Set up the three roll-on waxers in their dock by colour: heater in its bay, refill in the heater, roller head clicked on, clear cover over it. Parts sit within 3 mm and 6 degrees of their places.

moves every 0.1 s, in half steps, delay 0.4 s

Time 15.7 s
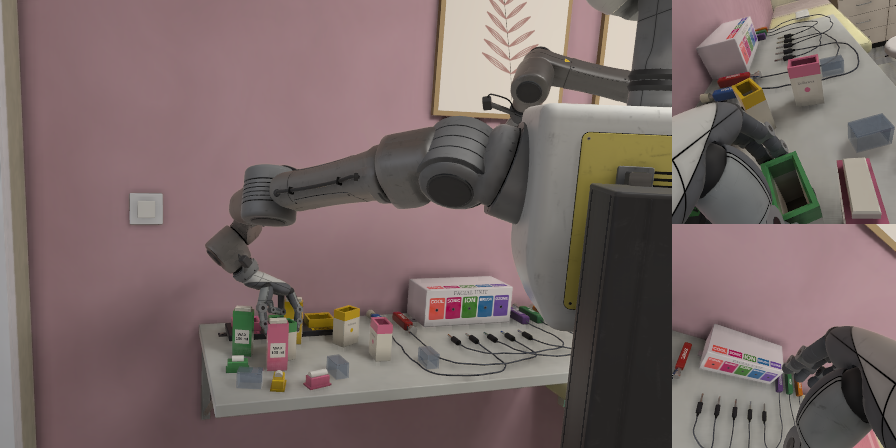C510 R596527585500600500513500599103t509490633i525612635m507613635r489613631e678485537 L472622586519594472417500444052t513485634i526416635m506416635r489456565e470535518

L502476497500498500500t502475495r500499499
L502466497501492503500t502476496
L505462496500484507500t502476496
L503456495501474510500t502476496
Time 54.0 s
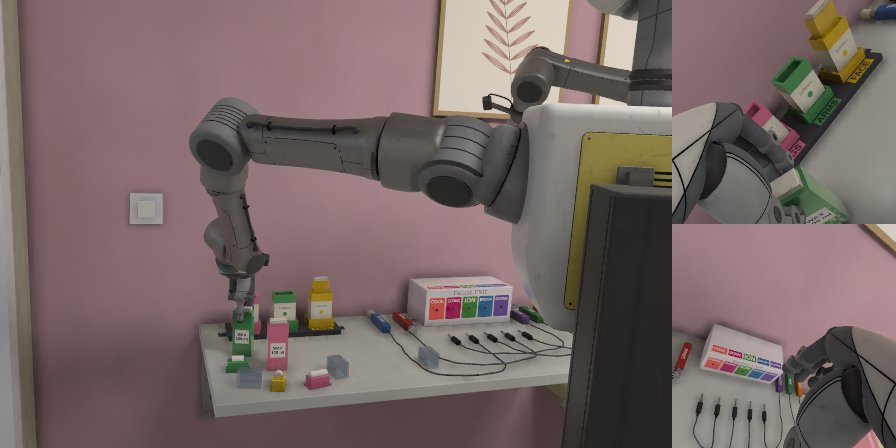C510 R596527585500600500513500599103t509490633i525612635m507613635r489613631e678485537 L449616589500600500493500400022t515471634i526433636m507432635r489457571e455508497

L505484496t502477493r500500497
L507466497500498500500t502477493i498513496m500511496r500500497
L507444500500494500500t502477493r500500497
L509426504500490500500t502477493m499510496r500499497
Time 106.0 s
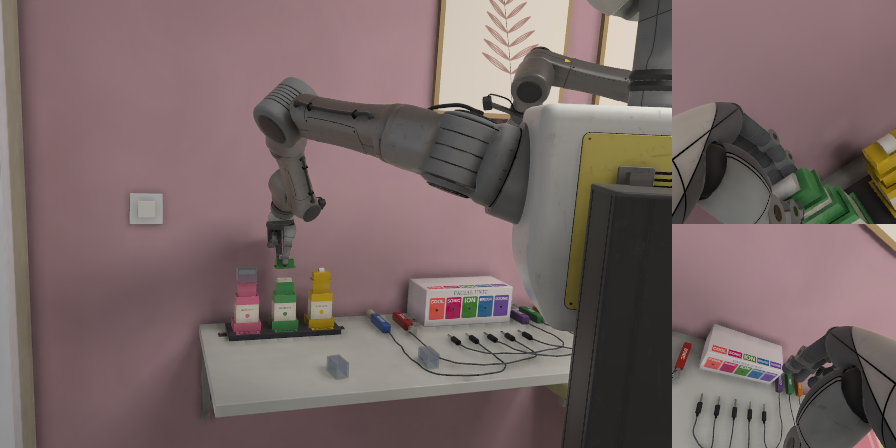C510 R596528585500600500513500599103t509490633i525612635m507613635r489613631e677485537 L468591632501600499528499404017t516467634i526433635m509433635r489453560e477497527

Lt506463484
Lt506463484i497518493
Lt506463484
Lt506463484
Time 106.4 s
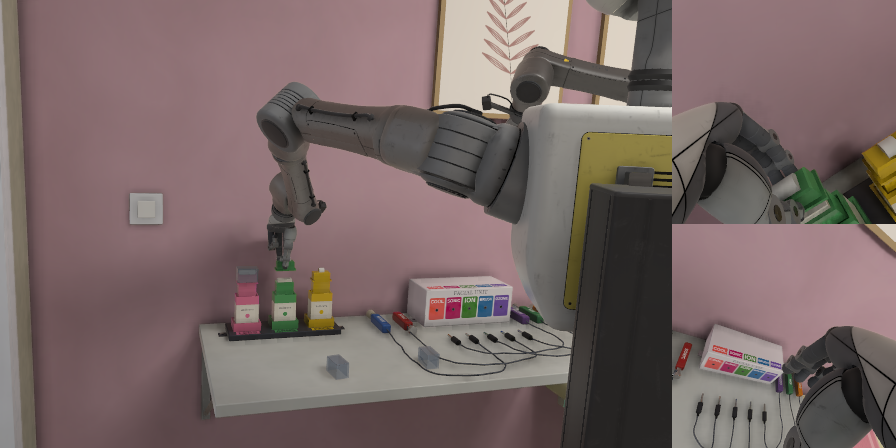C510 R596527584500600500513500599103t509490633i525612635m507613635r489613631e677485537 L469593633501600499529499404017t516467634i526433635m509433635r489453560e478499529

L504496493t506463483
L503496492
hold
hold
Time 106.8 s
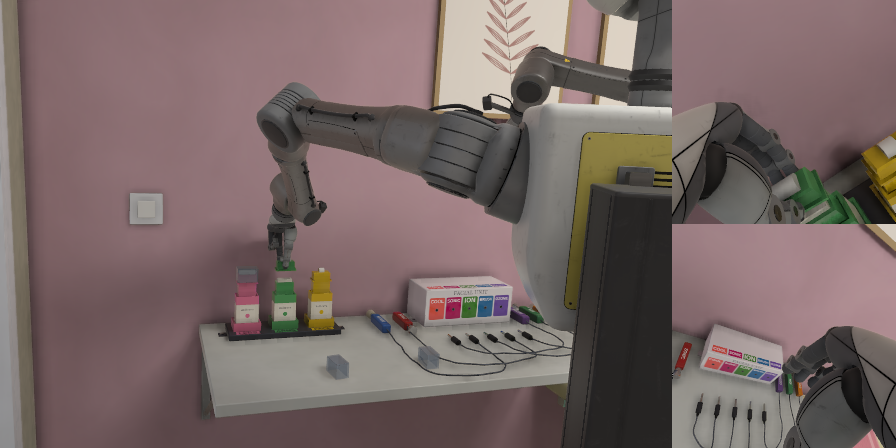C510 R596528585500600500513500599103t509490633i525612635m507613635r489613631e678485537 L469593633500600500528500404017t516467634i527433635m509433635r489453560e478499529

hold
L503516492501494503500
L502534489503488507500
L503534492m496521489
L502524494501496503500
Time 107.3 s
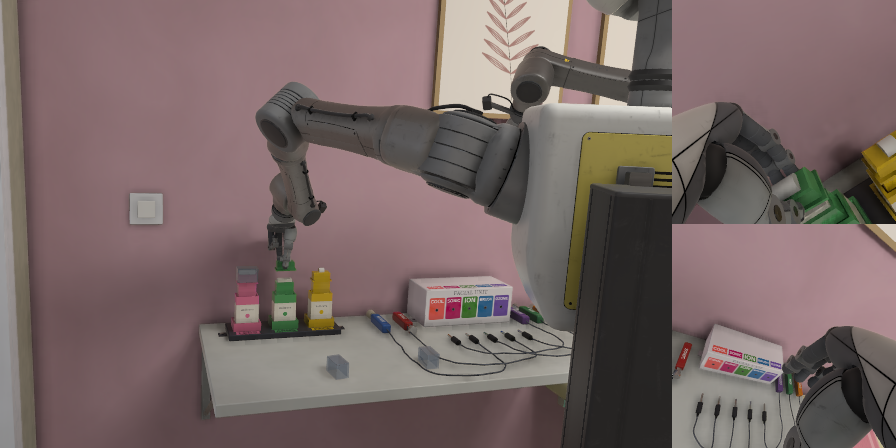C510 R596527585500600500513500599103t509490633i525612635m507613635r489613631e677485537 L469593632500600500528500404017t516467634i527433635m509433635r489453560e478499529

L503518495
L502520494i496518493m499519490
L502528494
L501536496
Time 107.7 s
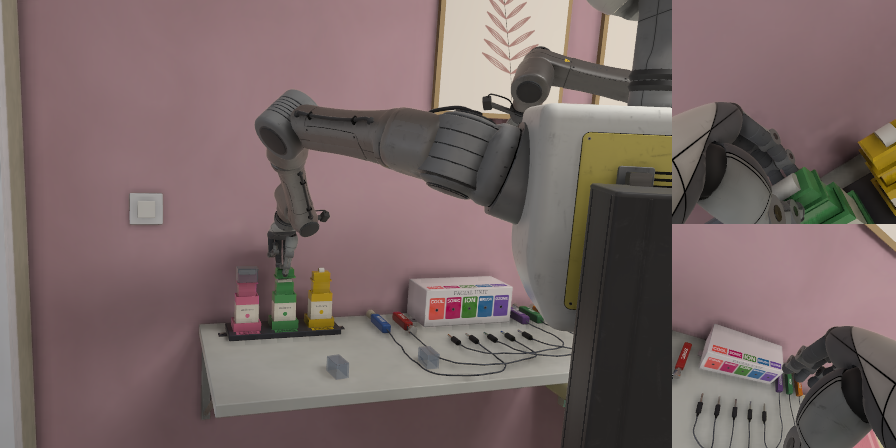C510 R596527585500600500513500599103t509490633i525612635m507613635r489613631e677485537 L468598632497600501533501406017t516467634i527433635m508433635r489453560e477503529

L501542496t504463483m500518491
L501544496t504463483m500518492
Lt504462483
Lt505462483
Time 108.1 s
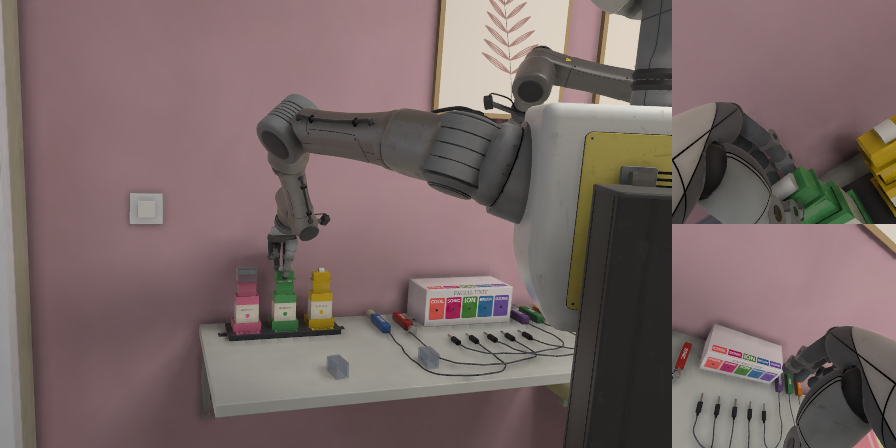C510 R596527584500600500513500599103t509490633i525612635m507613635r489613631e677485537 L469600632497600501534502406017t516467634i526433635m506433635r489453560e478505530

Lt505462483
Lt505462483
Lt505462483
L500522493t505462483
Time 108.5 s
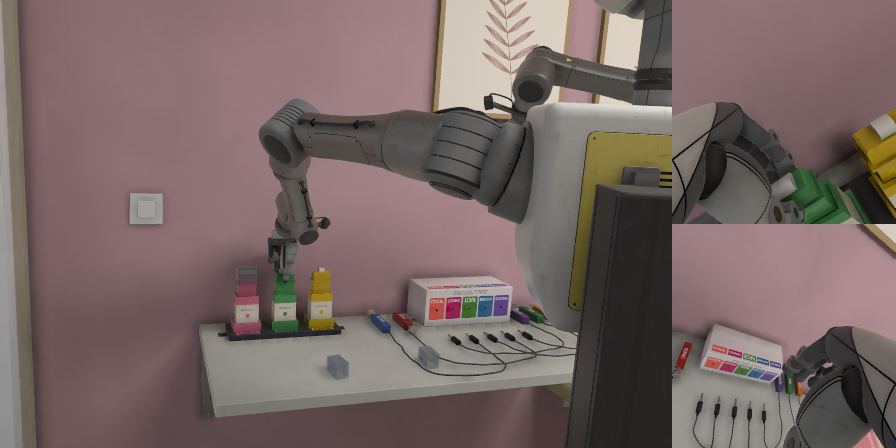C510 R597527584500600500513500599103t509490633i525612635m507613635r489613631e677485537 L469602632497600502534503406017t516468634i526434635m506434633r489453560e478507531

L499512494t503471489i497513496m500513495
L499506494t501490498i499505499m500505499
L500504493t500501500i501500500m500501500
L502502494i501499500m500499500
L502500494
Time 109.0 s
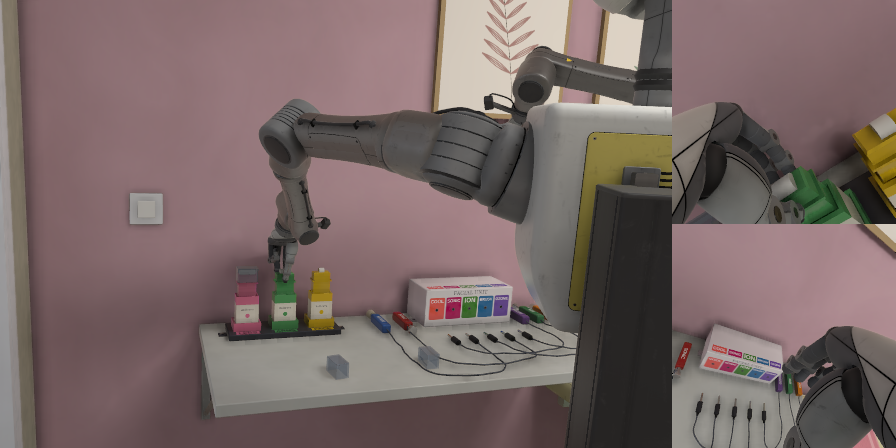C510 R597527584500600500513500599103t509490633i525612635m507613635r489613631e677485537 L469602632497600502534503406017t516468634i526434635m506434634r489453560e478507530

L503490492t500499499i500499499m500498500e508492506
L503476492t500502499i500497499m500496500
L502462494500502500500t499506500i499492500m500492501r500501503
L503452495500504500500t499503500i499495501m500495501r500502505
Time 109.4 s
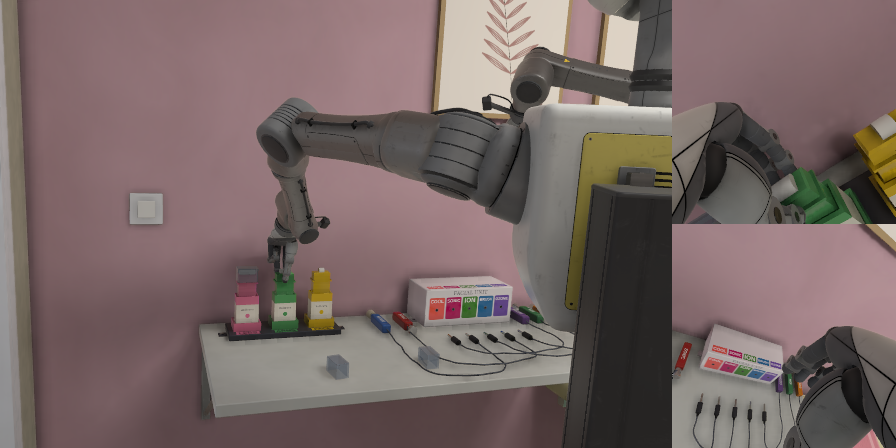C510 R596528585500600500513500599103t509490633i525612635m507613635r489613631e677485537 L469602632497600501534502406021t515471634i526433635m506434633r489453560e478506530

L511446491500512500500t499504501i499494501m500494501r500502507
L524444485498522499500t499505501i500493501m501492501r500501506e490472486
L543456476498528499500t499508500i500491500m501490500r500501505
L565476464498534499500m500494500
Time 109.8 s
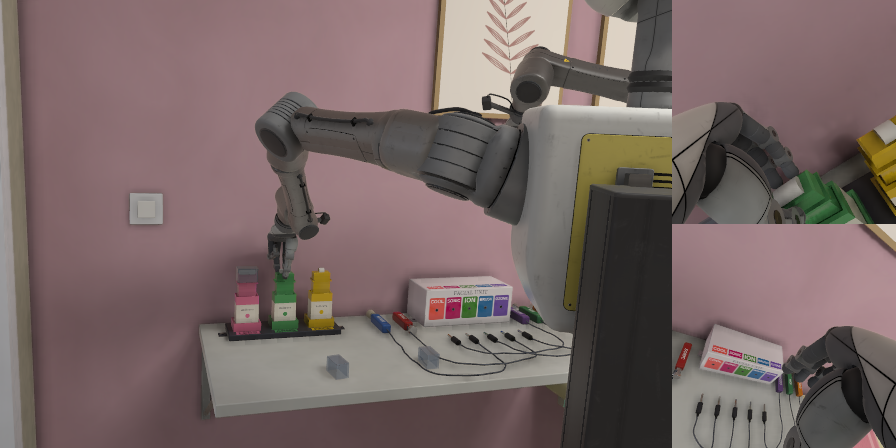C510 R596527585500600500513500599103t509490633i525612635m507613635r489613631e677485537 L468598632497600501534501406028t515473633i526429634m506428634r489454561e477502529

L578498458500536500500m500498500
L584514457498538499500t500501500r500500501
L582528456498538499500
L582532456498538499500
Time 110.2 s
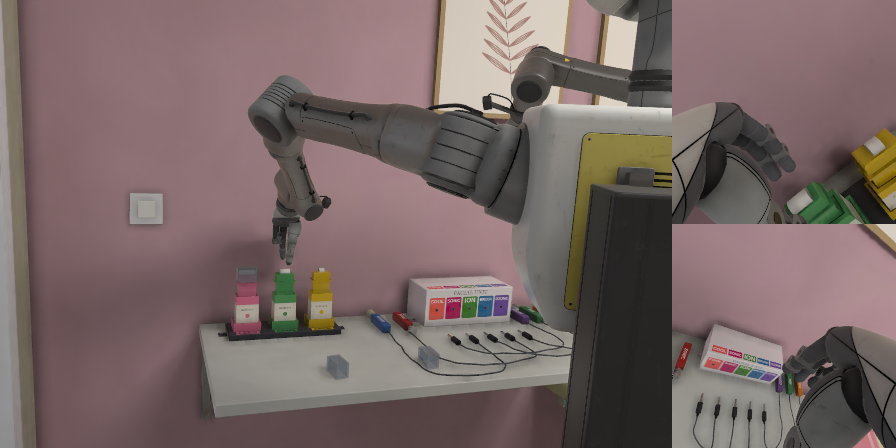C510 R596527585500600500513500599103t509490633i525612635m507613635r489613631e677485537 L473588629497600500521501402044t514479634i526419636m507418635r489456569e474496525

L582534456498538499500
L582534456498538499500
L583534454499538497500
L581534453498538496500
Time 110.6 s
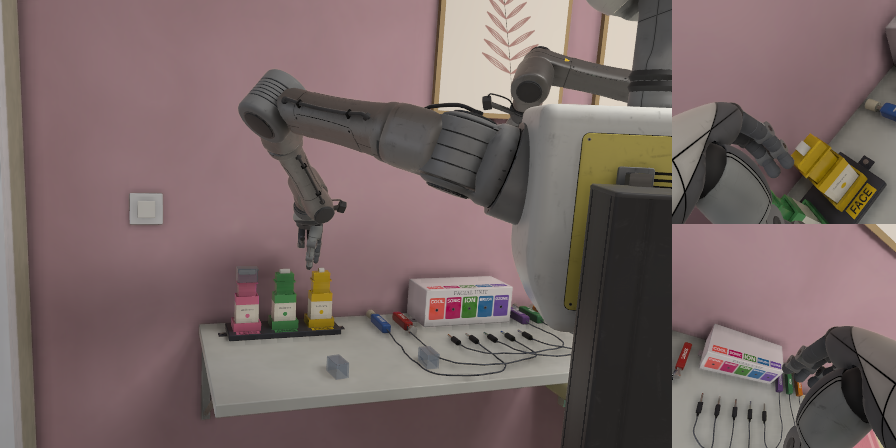C510 R596527585500600500513500599103t509490633i525612635m507613635r489613631e677485537 L489590622497600501494500400050t513483634i526416635m507416635r489456571e471495520

L582534456497540498500
L581534458498538499500
L582534456498538499500
L580534455498538499500
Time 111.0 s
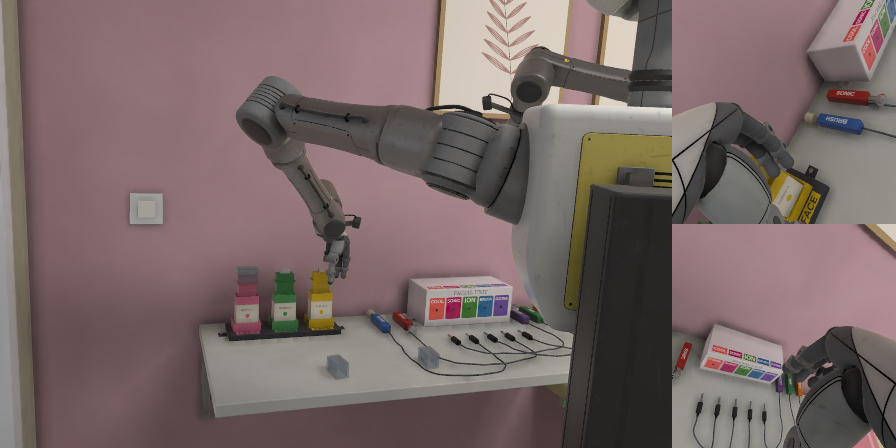C510 R596527585500600500513500599103t509490633i525612635m507613635r489613631e677485537 L505597614497600501467500406050t513483634i526416635m507416635r489456571e470498520

L579532457499538497500
L580532455499538497500
L582532456498538499500
L581532458500538500500
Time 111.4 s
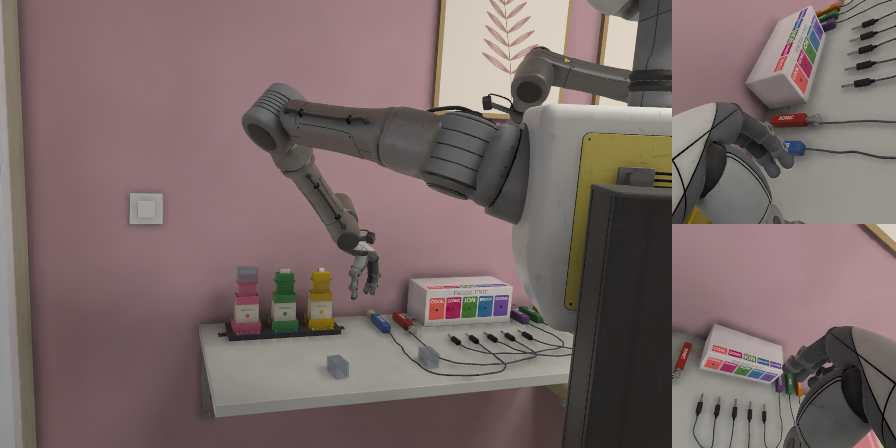C510 R596527585500600500513500599103t509490633i525612635m507613635r489613631e677485537 L522604605498600500442499418050t513483634i526416635m507416635r489456571e473500524

L580532459500538500500
L576536457498536499500
L570536463499534497500
L560534468499530497500e549526535
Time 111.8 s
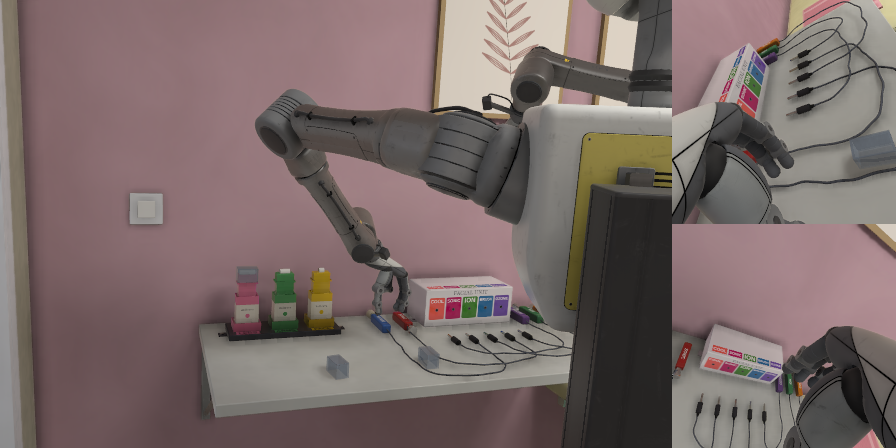C510 R596527585500600500513500599103t509490633i525612635m507613635r489613631e677485537 L539611597499600500422499438050t513483634i526416635m507416635r489456571e479502530

L543528476500522500500e542524528
L523524484500516500500e530514520
L510512492
L503504495
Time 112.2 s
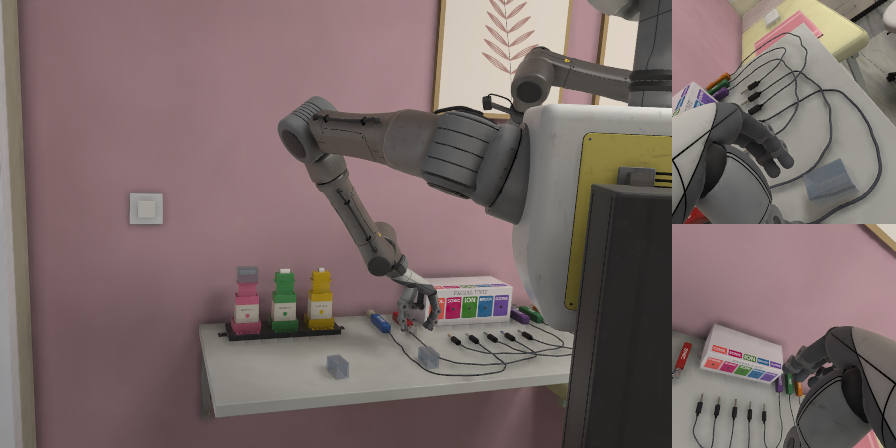C510 R596527585500600500513500599103t509490633i525612635m507613635r489613631e677485537 L554619590499600500408499460050t513483634i526416635m507416635r489456571e488505538

hold
hold
hold
hold
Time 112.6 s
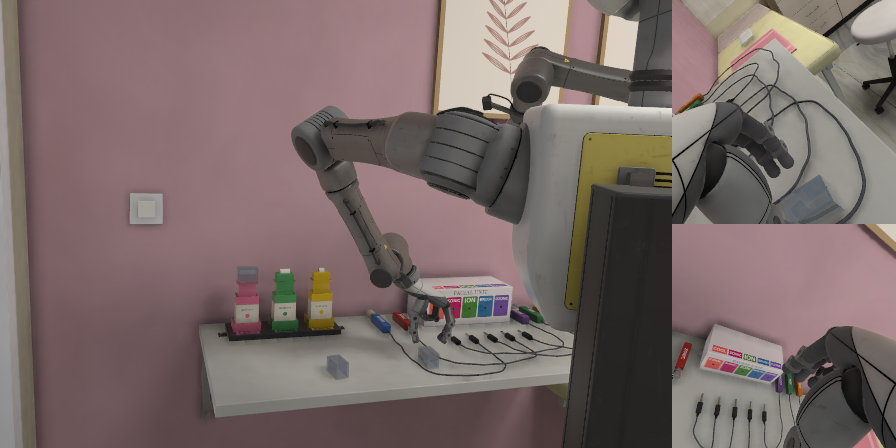C510 R596527585500600500513500599103t509490633i525612635m507613635r489613631e677485537 L560624587500600500404500472050t513483634i526416635m507416635r489456571e493508542

L501498498
L502498501
hold
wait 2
L502512494
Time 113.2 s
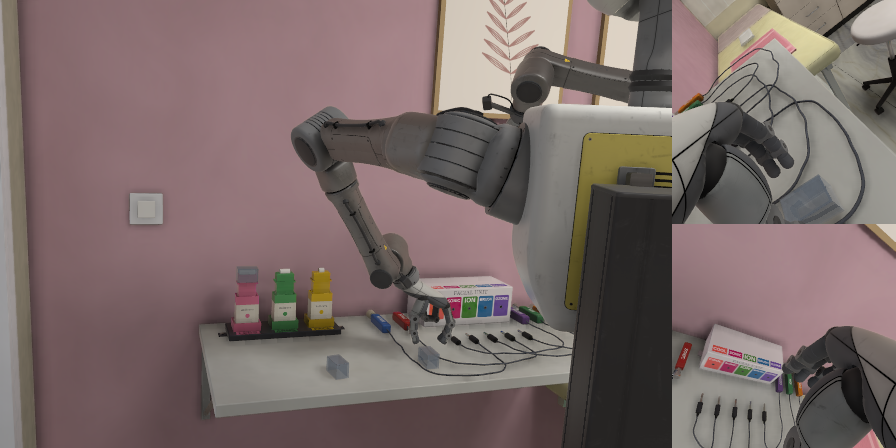C510 R596527585500600500513500599103t509490633i525612635m507613635r489613631e677485537 L560624587500600500404500472050t513483634i526416635m507416635r489456571e493508542

L502528494t500498500i500501500m500501500
L502536494500502500500t501495500i500504500m500505500
L501536496t501495500
L502528497t501496500i500504500m500504500
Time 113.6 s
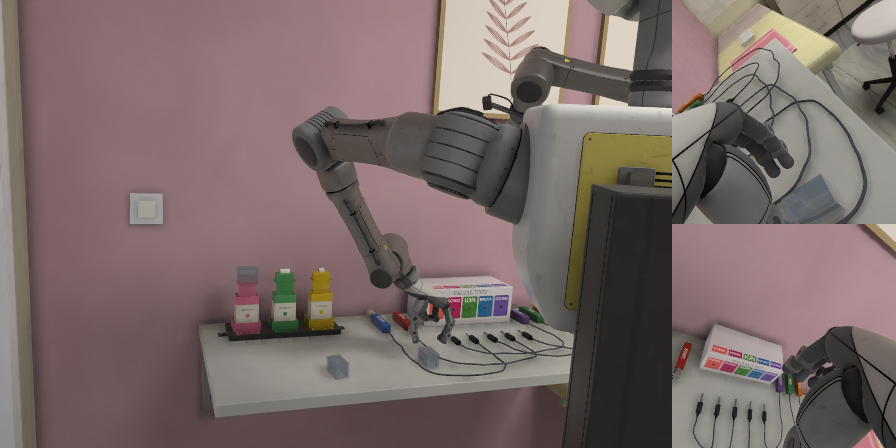C510 R596527585500600500513500599103t509490633i525612635m507613635r489613631e677485537 L560624587500600500404500472050t513483634i526416635m507416635r489456571e494508542

L502520497t501496500i500504500m500504500
L502508497i500504500m500504500
Lt501496500i500504500m500504500
Lt501496500i500504500m500504500
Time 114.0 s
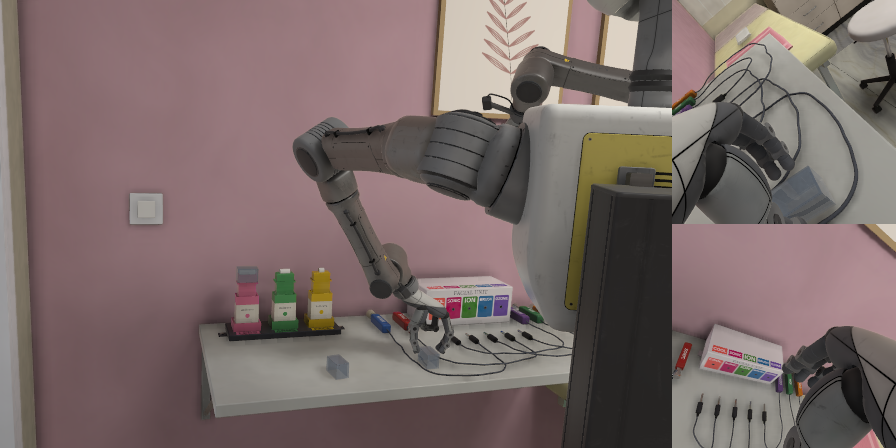C510 R596527585500600500513500599103t509490633i525612635m507613635r489613631e677485537 L560631587500600500404500473043t514479634i526420635m507420635r489456571e494514542

Li500504500m500504500
Lt501496500i500504500m500504500
Lt500501500i500504500m500500501
Lt500493499i500502500m500503499
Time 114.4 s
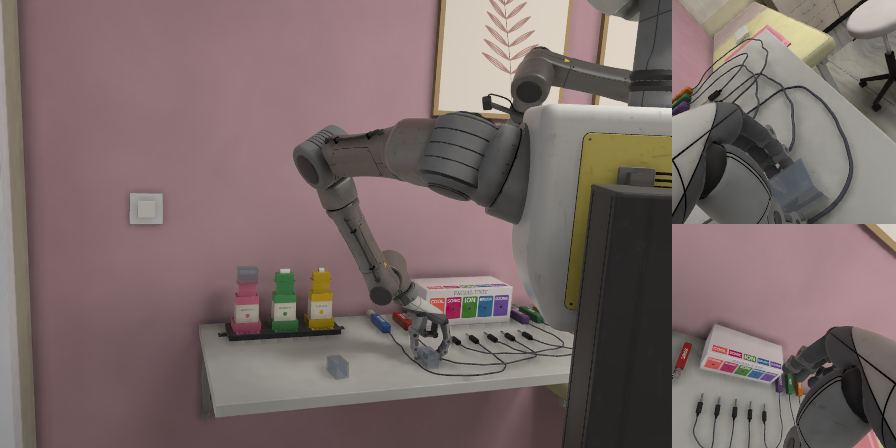C510 R596527585500600500513500599103t509490633i525612635m507613635r489613631e677485537 L560634587500600500404500473034t514475634i526425635m507425635r489456571e494517542

Lt502478494i499509497m500510496r500500497
L502496497t504465487i498515495m499516493
L502486497500498500500t504463484i497518493m499518492r500500497
L500472500500494500500t504463485i497520494m499519492r500500497
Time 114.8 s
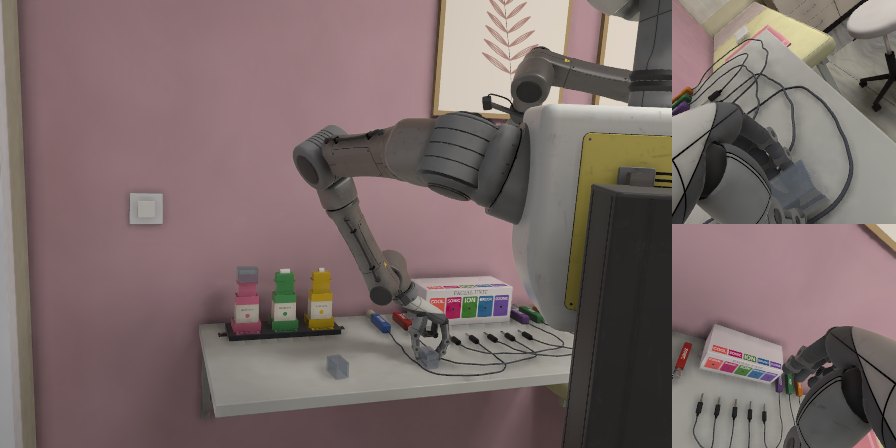C510 R596527585500600500513500599103t509490633i525612635m507613635r489613631e677485537 L560634587500600500404500473029t515473634i526428635m507428636r489456571e494517542

L491458506500486500500t504464485i497520493r500500497
L478450514500478500500t504464485r500500497
L463446526500470500500t504463485r500499497
L452444536500464500500t504463484r500499497
